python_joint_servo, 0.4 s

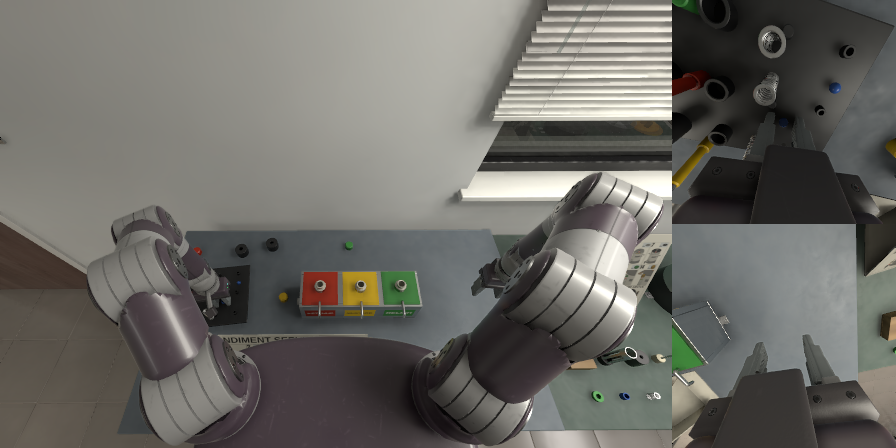R joints 42 34 44 87 3 15 -39, 332 -425 950, 1 0 -100, -11 -99 -1, 52. L joints 32 60 46 67 1 7 -23, 354 374 806, -1 -1 -100, 18 -98 0, 27. Torso joints 870. Base. Head 0 55. Camera 15 0 1735, 57 0 -82, 0 -100 0
right.servo_j([0.728, 0.589, 0.766, 1.513, 0.055, 0.265, -0.674])
right.gripper.move(0.052)
left.servo_j([0.566, 1.055, 0.796, 1.169, 0.012, 0.130, -0.397])
left.gripper.move(0.027)
torso.move(0.870)
base.move(0.000, 0.000, 0.000)
head.move(0.001, 0.959)

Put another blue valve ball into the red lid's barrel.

right.servo_j([0.728, 0.589, 0.766, 1.513, 0.054, 0.265, -0.673])
left.servo_j([0.565, 1.054, 0.796, 1.169, 0.007, 0.131, -0.392])
left.gripper.move(0.010)
head.move(0.004, 0.960)
